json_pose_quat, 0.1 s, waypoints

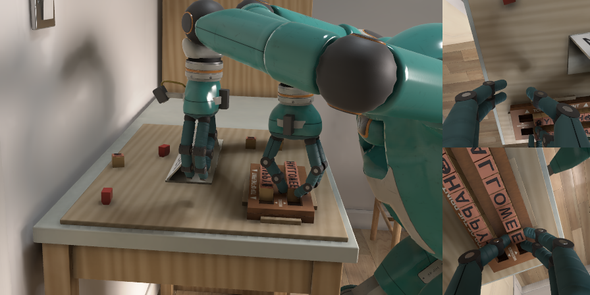R 348 187 50, -3 2 -100, -88 47 4, 17, tips 0 -17 145, 12 19 146, -12 14 146. L 508 196 88, 1 0 -100, -34 -94 -1, 31, tips 0 25 146, 12 -23 147, -12 -23 146. Base. Camera 559 1097 382, -9 -96 -28, -100 8 3
{"right": {"position": [0.348, 0.187, 0.050], "rotation": [0.010, 0.516, -0.857, -0.016], "gripper": 0.017, "thumb": [0.000, -0.017, 0.145], "index": [0.012, 0.019, 0.146], "middle": [-0.012, 0.014, 0.146]}, "left": {"position": [0.508, 0.196, 0.088], "rotation": [0.003, -0.985, 0.173, -0.003], "gripper": 0.031, "thumb": [0.000, 0.025, 0.146], "index": [0.012, -0.023, 0.147], "middle": [-0.012, -0.023, 0.146]}, "base": [0.000, 0.000, 0.000]}

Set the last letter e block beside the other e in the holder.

{"right": {"position": [0.349, 0.186, 0.049], "rotation": [0.006, 0.516, -0.857, -0.015], "gripper": 0.003, "thumb": [0.000, -0.014, 0.145], "index": [0.012, 0.016, 0.146], "middle": [-0.012, 0.014, 0.145]}, "left": {"middle": [-0.012, -0.023, 0.147]}, "base": [0.000, 0.000, -0.001]}
